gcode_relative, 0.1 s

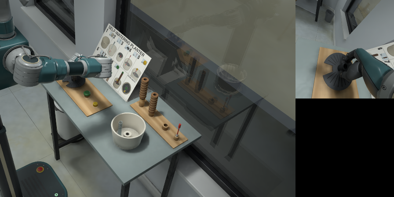R 449 205 46, -1 1 -100, 47 88 0, 24, tips 15 26 125, 25 64 126, 6 66 125, -10 40 66, -22 39 59. Base. Camera -267 -1147 1313, 52 52 -68, 77 -62 12

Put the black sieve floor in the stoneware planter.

G91 G1 X0.0 Y0.0 Z0.0 A0.0 B0.0 C0.0 S9.5
M100 (thumb) 0.5 5.3 -1.6
M100 (index) -0.6 -3.6 -0.9
M100 (ring) 0.0 0.5 -1.0
